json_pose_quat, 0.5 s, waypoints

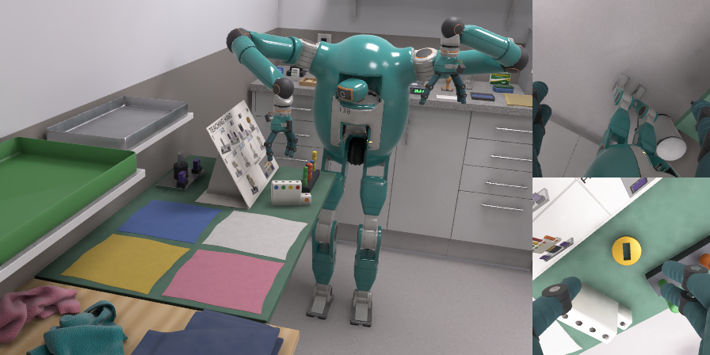R 464 -229 138, 1 -1 -100, -83 55 -1, 73, tips 0 -46 145, 12 45 147, -12 45 147. L 340 296 353, 0 0 -100, 50 -87 0, 126, tips 0 75 145, 12 -74 147, -12 -74 147. Base. Camera 2300 161 776, -91 -22 -36, -24 97 3
{"right": {"position": [0.464, -0.229, 0.138], "rotation": [0.001, -0.472, 0.882, -0.007], "gripper": 0.073, "thumb": [0.000, -0.046, 0.145], "index": [0.012, 0.045, 0.147], "middle": [-0.012, 0.045, 0.147]}, "left": {"position": [0.340, 0.296, 0.353], "rotation": [0.002, -0.966, -0.259, 0.001], "gripper": 0.126, "thumb": [0.000, 0.075, 0.145], "index": [0.012, -0.074, 0.147], "middle": [-0.012, -0.074, 0.147]}, "base": [0.000, 0.000, 0.000]}

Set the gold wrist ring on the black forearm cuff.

{"right": {"position": [0.464, -0.221, 0.075], "rotation": [0.005, -0.485, 0.875, -0.005]}, "left": {"position": [0.339, 0.296, 0.354], "rotation": [0.002, -0.966, -0.258, -0.003]}}
